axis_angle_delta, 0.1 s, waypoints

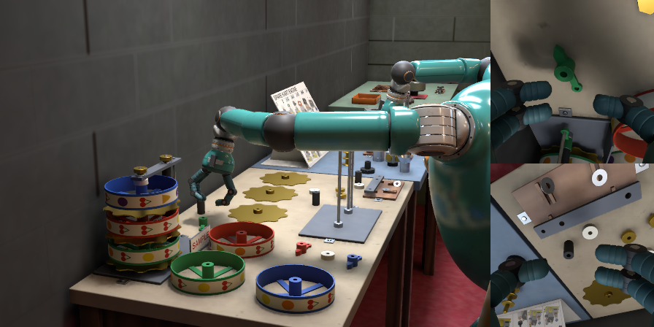R 476 -249 150, 25 0 -97, 0 100 0, 40, tips 0 -29 129, 12 28 130, -12 28 130. L 642 363 63, 3 32 -95, -96 -27 -12, 36, tips 0 27 130, 12 -26 130, -12 -26 130. Base. Camera -578 1532 597, 66 -71 -24, -74 -68 -1

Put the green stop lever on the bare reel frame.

right position: 1.5 -0.1 -0.7; rotation: 0.05 -1.00 0.00 0.9; gripper: 4.0; thumb: 0.0 0.1 0.0; index: 0.0 0.1 0.0; middle: 0.0 0.1 0.0
left position: 1.5 0.3 -1.1; rotation: 0.25 -0.08 -0.96 4.9; gripper: 3.5; thumb: 0.0 -0.1 0.0; index: 0.0 0.0 0.0; middle: 0.0 0.0 0.0
